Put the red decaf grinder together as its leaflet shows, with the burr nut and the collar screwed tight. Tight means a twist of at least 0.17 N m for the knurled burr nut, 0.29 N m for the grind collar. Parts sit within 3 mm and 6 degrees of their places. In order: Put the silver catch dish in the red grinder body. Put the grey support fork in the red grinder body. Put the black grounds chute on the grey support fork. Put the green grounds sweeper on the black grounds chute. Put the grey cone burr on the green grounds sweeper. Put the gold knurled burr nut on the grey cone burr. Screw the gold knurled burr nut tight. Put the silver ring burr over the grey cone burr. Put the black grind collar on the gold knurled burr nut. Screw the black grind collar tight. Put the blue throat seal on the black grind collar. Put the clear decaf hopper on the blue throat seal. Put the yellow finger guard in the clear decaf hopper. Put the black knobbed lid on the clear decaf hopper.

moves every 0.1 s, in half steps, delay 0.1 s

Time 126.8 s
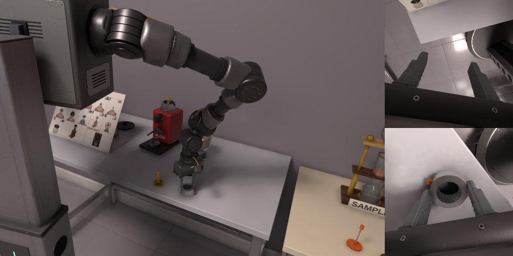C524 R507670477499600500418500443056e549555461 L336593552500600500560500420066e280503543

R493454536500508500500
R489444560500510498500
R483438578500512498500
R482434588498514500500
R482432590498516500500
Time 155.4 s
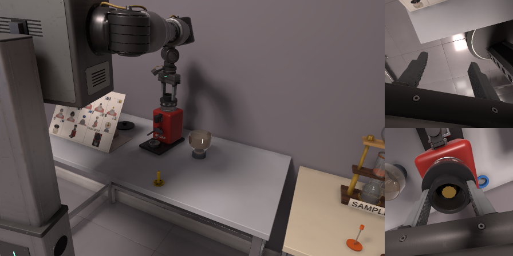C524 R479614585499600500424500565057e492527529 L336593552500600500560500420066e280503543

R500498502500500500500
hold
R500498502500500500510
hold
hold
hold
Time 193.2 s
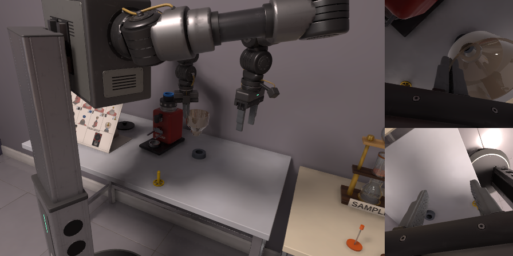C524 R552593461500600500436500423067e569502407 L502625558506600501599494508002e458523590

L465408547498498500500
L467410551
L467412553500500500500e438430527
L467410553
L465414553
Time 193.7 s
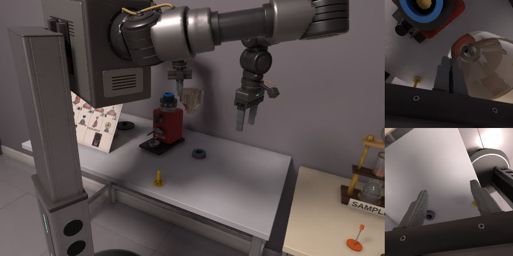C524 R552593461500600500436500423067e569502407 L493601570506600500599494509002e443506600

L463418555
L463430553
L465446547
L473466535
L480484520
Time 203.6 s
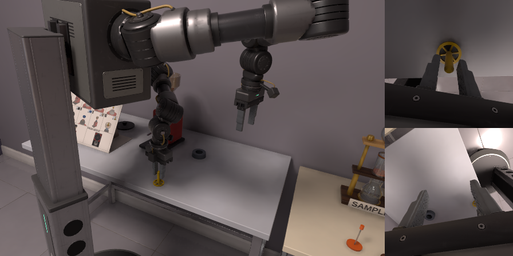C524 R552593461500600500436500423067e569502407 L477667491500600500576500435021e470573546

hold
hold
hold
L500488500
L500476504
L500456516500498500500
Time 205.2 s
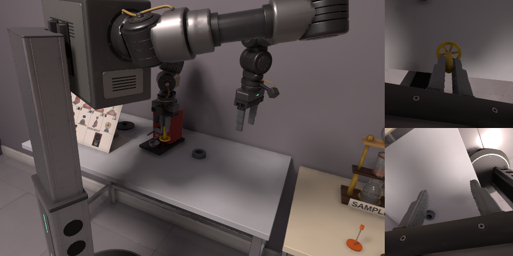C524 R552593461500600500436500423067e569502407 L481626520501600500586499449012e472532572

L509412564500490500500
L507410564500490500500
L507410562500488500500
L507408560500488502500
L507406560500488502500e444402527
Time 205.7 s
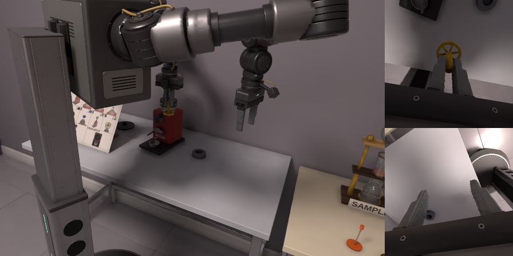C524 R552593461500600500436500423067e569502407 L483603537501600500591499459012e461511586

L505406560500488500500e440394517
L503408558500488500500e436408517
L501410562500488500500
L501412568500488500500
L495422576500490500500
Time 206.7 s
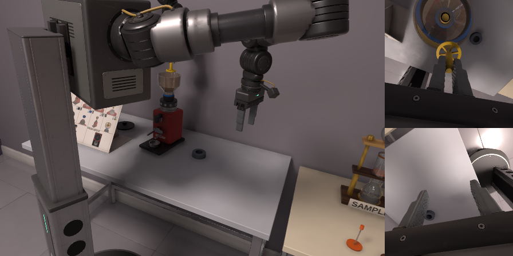C524 R552593461500600500436500423067e569502407 L481566576500600499598500478012e427478597

L489522554500494500500
L495520528500496500500
L500512510
hold
hold
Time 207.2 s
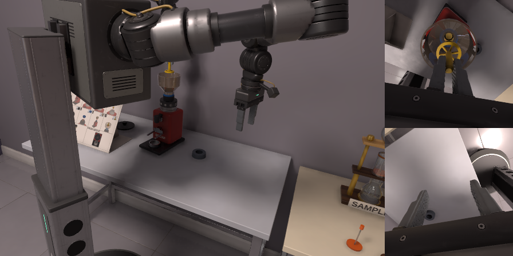C524 R552593461500600500436500423067e569502407 L479571586500600499598500482012e422482601

hold
L498500500
hold
hold
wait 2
L500508500
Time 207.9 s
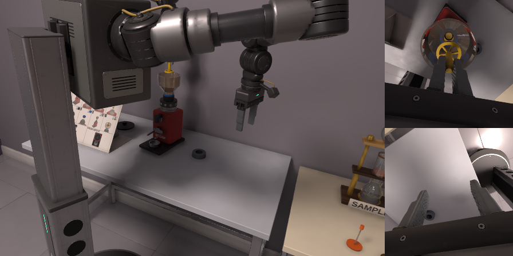C524 R552593461500600500436500423067e569502407 L479571586500600499598500482012e422482601

L500518500502500500500
L500536500
L500550500
L500558500
L500560502
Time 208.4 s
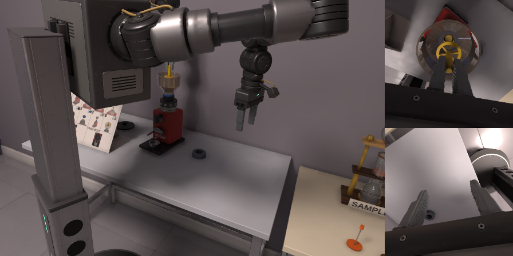C524 R552593461500600500436500423067e569502407 L479579586500600500598500482012e424486602

L500558500
L498554500
L498542500
L500526500e506512502
L500512500
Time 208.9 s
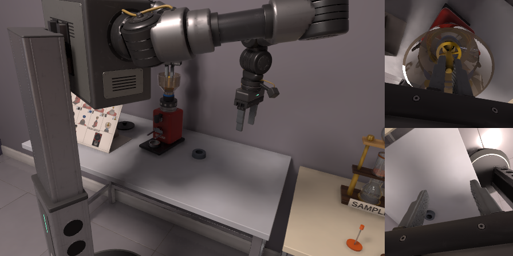C524 R552593461500600500436500423067e569502407 L479592586500600500598500482012e427496605

hold
L500500498
hold
hold
L500502502
L500506502
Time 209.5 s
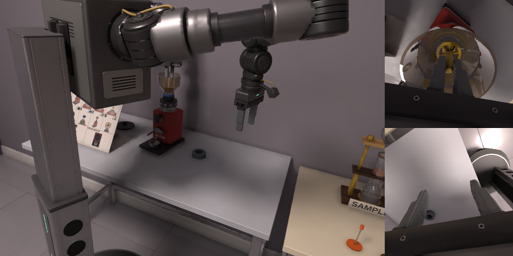C524 R552593461500600500436500423067e569502407 L479593586500600500598500482012e428496605

L498510500
L498512500
L500512500498500498500
L500512500
L500510500500500500500
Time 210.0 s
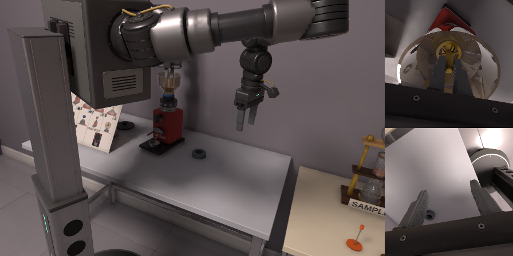C524 R552593461500600500436500423067e569502407 L479596586500600500598500482012e428498605

L498510500
hold
L500500500
hold
hold
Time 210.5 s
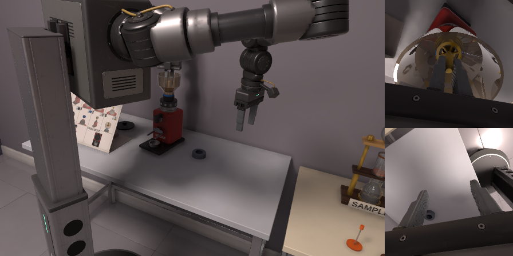C524 R552593461500600500436500423067e569502407 L479597586500600500598500482012e428499605

hold
hold
hold
L500500500500500500513
hold
hold
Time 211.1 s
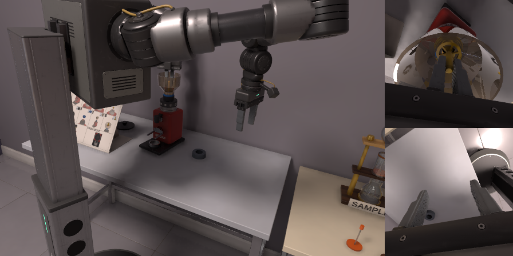C524 R552593461500600500436500423067e569502407 L479597586500600500598500482019e428499605

hold
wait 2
L498488498
L498474500
L500450500
L500434500
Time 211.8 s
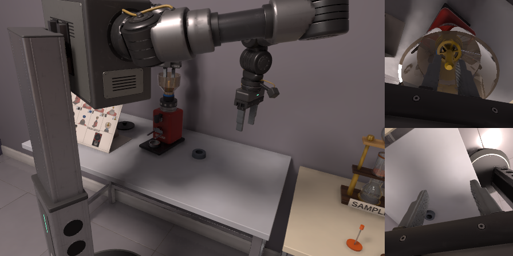C524 R552593461500600500436500423067e569502407 L479594586500600500598500482025e428497605

L496430500
L486440504500498500500
L466454521500490500500
L443468537498482500504e434480511
L421486553498474502500
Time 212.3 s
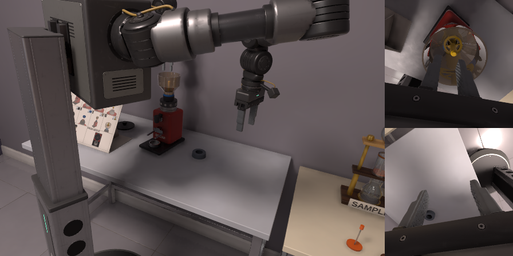C524 R552593461500600500436500423067e569502407 L475578589501600500599499487025e420488604

L411502564500468500506
L411526566500466500500
L415542562500464500500
L419558555500464502500
L425566547500464502504e432546513
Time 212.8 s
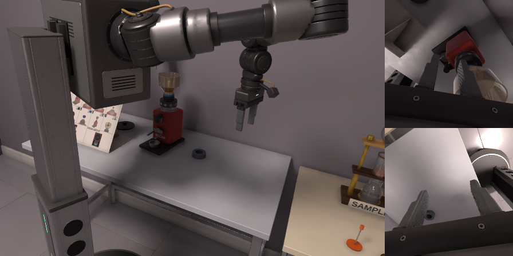C524 R551593461500600500436500423067e569502407 L453583604501600499599499516031e397493610

L427576543500466502500e440546509
L427580539502464500500
L429582537502466500500
L431584535502464500504e440566503
L435586535500464500500e442572501
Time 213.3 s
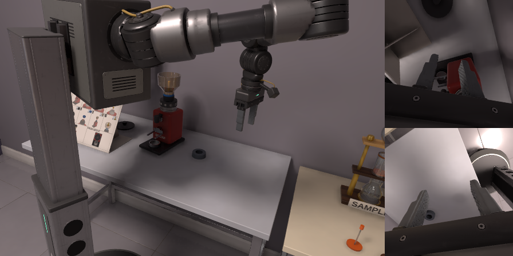C524 R552593461500600500436500423067e569502407 L434603615500600500589500545039e381506613

L437590533500464500500e448572497
L439592533500466500500e458564495
Re500502498 L445596529502466500505e468560493
L452596525502470500500
L458598521500478500500
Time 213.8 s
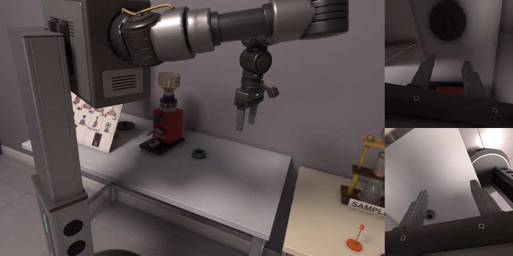C524 R552593461500600500436500423067e569502407 L418628623500600500570500571044e369523612

L468594517500488500500
L480582512
L490560506502500498500
L496538502502500498500
L500516498
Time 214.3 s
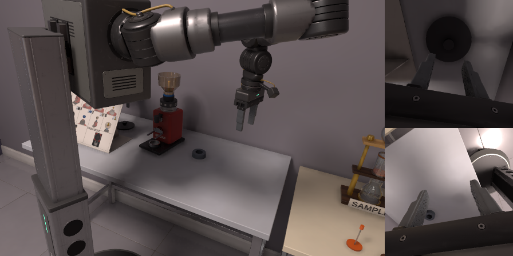C524 R552593461500600500436500423067e569502407 L412648627500600499565500576044e371534612

hold
hold
hold
hold
L500508500
L500520500
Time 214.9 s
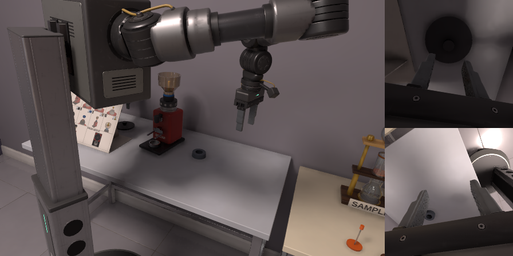C524 R552593461500600500436500423067e569502407 L412650627500600500564500576044e372535612

L500540500
L500556500
L500566500
L500566500
L500562500
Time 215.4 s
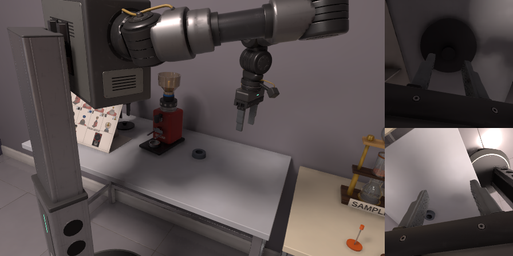C524 R552593461500600500436500423067e569502407 L412662627500600500565500576044e377542612

L500552498
L500538498
L500524500
L500512500
hold
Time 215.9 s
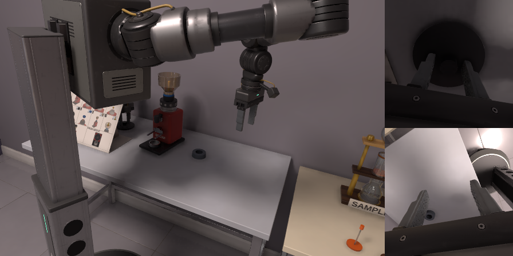C524 R552593461500600500436500423067e569502407 L412673627500600500564500576044e382551610

hold
hold
L500500500500500502460
L500500500500500502460
L500500500500500500460
L500500500500500500472
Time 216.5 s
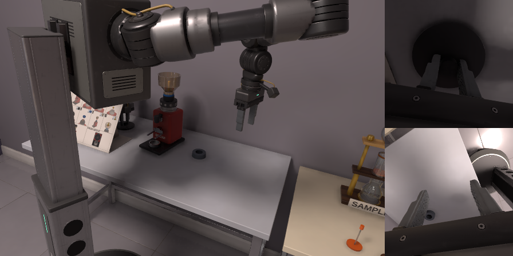C524 R552593461500600500436500423067e569502407 L412673627499600500564500576025e383551610

hold
hold
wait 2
L500488500
L500474500
L502448498500504498500
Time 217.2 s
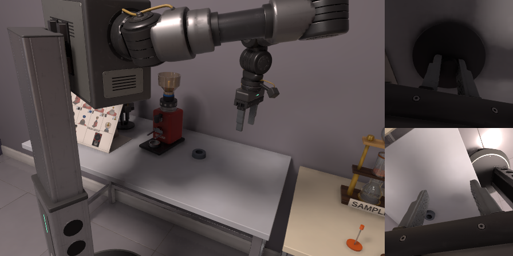C524 R552593461500600500436500423067e569502407 L412672627500600500565500576024e382551610

L504426494500510500500
L510406490500516500500
L514396486500524500500
L518390482500528500500
L522390480500528500500
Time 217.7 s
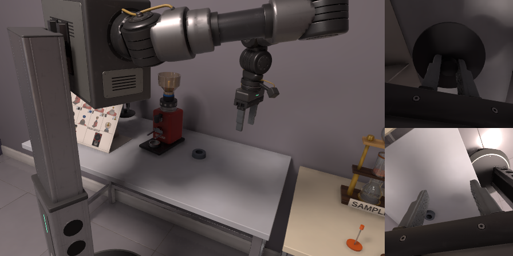C524 R552593461500600500436500423067e569502407 L414650625500600501574499567024e373538612

L526392476498528502500e486446502
L528394473498530502500
L530394473498530502500
L532394473500528500500
L531396471500528500500
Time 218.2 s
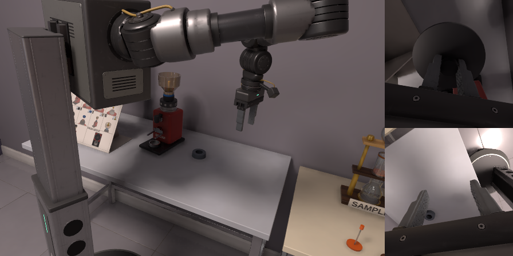C524 R552593461500600500436500423067e569502407 L421622618500600500589500545024e368525612

L533394469498530500500e514448502
L539396469498530502500e532432503
L543398469498528502500e540420501
L549400467500528502500e544420499
L553402467500530500500e548416493
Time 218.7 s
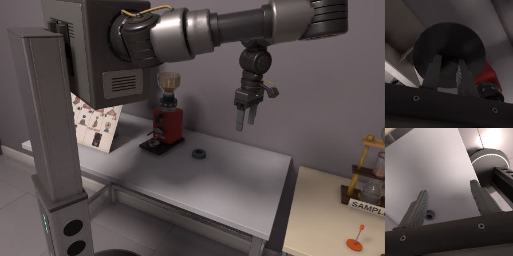C524 R552593461500600500436500423067e569502407 L431596611501600500598499521024e372511612

L559412463498530500500e558422491
L567420459498528500500e568422487
L575434449500528500500e580428485
L579452441500528500500e584444484
L575474439498526500500e586464484
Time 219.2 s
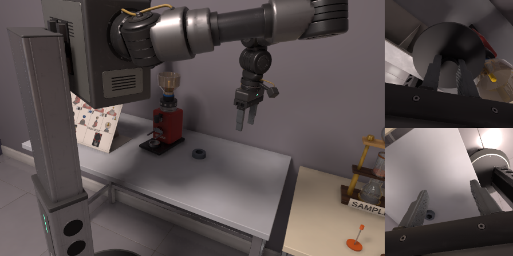C524 R551593461500600500436500423067e569502407 L447575599501600501600499495024e387490609

L565492445498522500500
L547504463
L528510481500504498500
L512508494500502498500
hold
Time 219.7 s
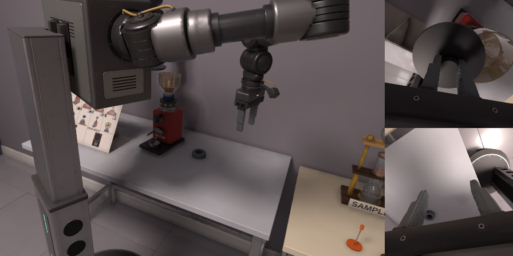C524 R552593461500600500436500423067e569502407 L461574589501600500598500483024e404485607

hold
hold
hold
hold
hold
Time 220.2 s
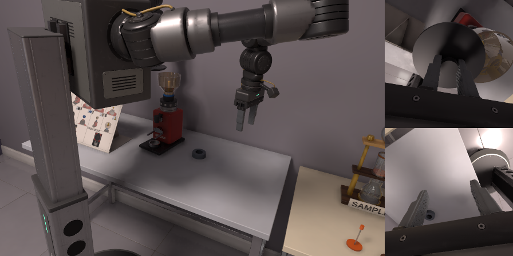C524 R552593461500600500436500423067e569502407 L461574589501600500598499482024e405485607

hold
L508500498
L518502496
L534504493500500502500
L548506491
L562508491
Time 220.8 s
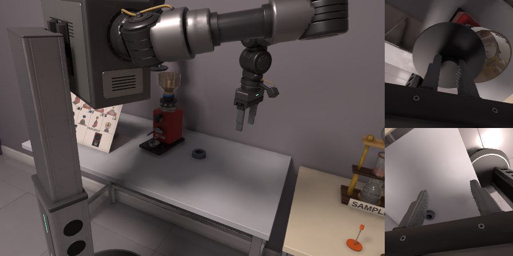C524 R551593461500600500436500423067e569502407 L464575589500600500598500482024e409485606

L564510491
L554508491
L540508493500500500500
L522510496
L508512498
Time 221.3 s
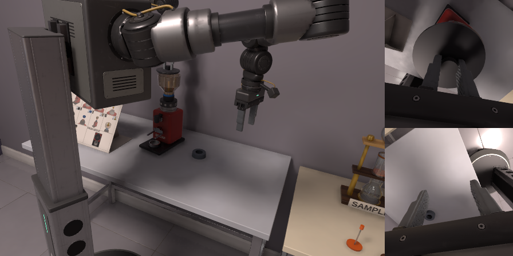C524 R552593461500600500436500423067e569502407 L478577586499600500598501482024e423487603

L500510500
hold
hold
hold
hold
L500500498502500500500
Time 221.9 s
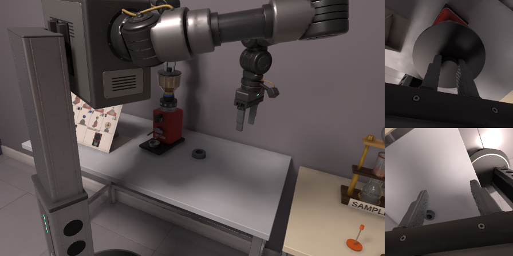C524 R552593461500600500436500423067e569502407 L479579586500600500598500482024e425488603

L500502498
L500506498
L500510500
L500512500
L500510500
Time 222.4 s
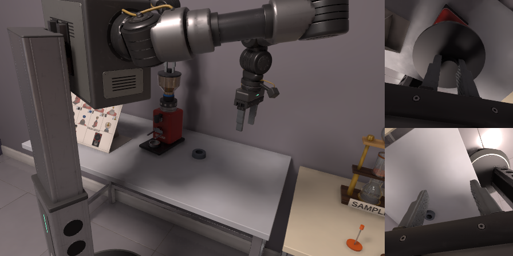C524 R552593461500600500436500423067e569502407 L479581586500600501598501482024e425489603

L500508500
hold
hold
L500500500
hold
hold
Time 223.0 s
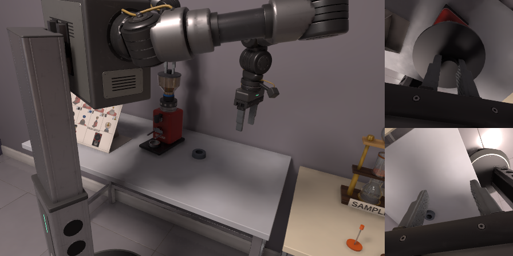C524 R552593461500600500436500423067e569502407 L479582586499600501598501482024e426490603

hold
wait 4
L500500500500500500513
hold
hold
hold
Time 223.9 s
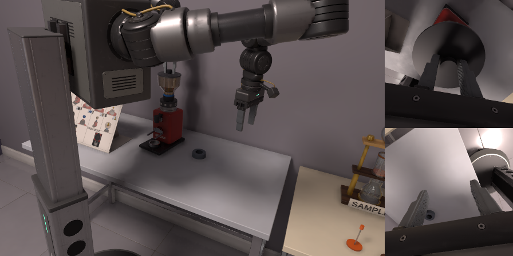C524 R552593461500600500436500423067e569502407 L479582586499600500598501482037e426490603

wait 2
L500492500
L500482500
L498468500
L492460504500500500506
L474462514
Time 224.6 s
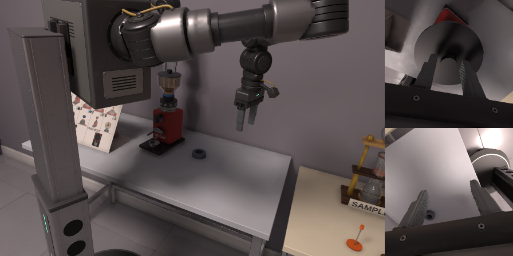C524 R552593461500600500436500423067e569502407 L479579586499600501598501482037e425488603

L454470527500500500514
L433474539
L417476548500500500507
L409482550e406484508
L409486548500500500507e406478500
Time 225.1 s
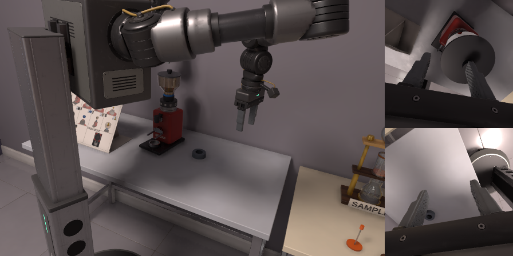C524 R552593461500600500436500423067e569502407 L467570594500600501598500482058e409484606

L411488546e406490500
L413488546500500502504
L421490539
L435490533
L454492523
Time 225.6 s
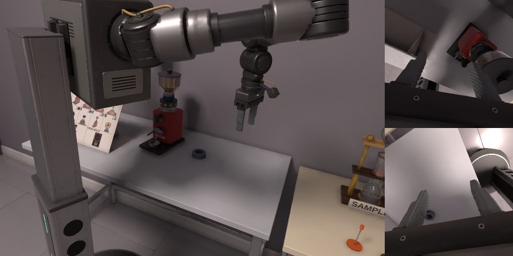C524 R552593461500600500436500423067e569502407 L444567605500600500598500482069e385484606

L472494515
L488496506
L498498500
hold
hold
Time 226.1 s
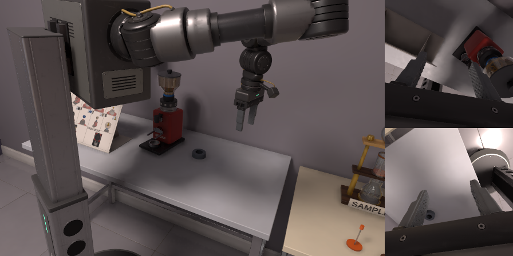C524 R552593461500600500436500423067e569502407 L437566609499600501598501482069e378485606

hold
hold
hold
hold
hold
hold
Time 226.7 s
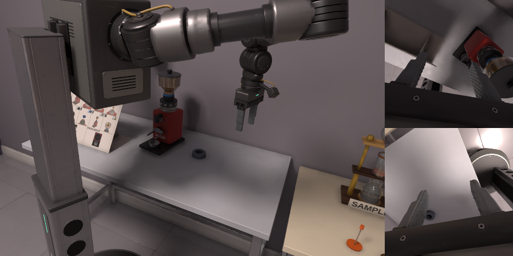C524 R552593461500600500436500423067e569502407 L437566609499600501598501482069e378485606

hold
hold
hold
hold
hold
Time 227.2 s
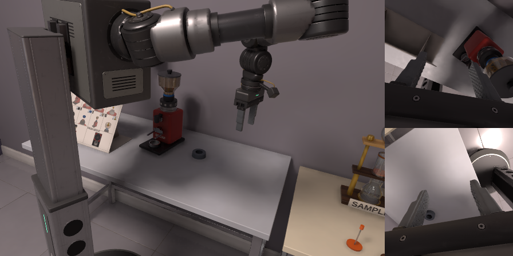C524 R552593461500600500436500423067e569502407 L437566609499600501598501482069e378485606

hold
hold
hold
hold
hold
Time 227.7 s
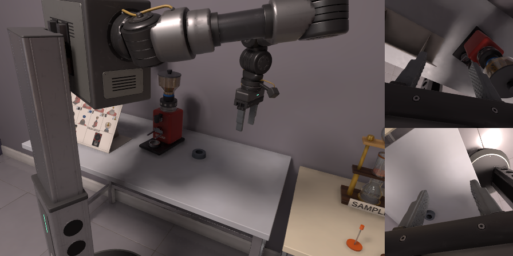C524 R552593461500600500436500423067e569502407 L437566609499600501598501482069e378485606

done
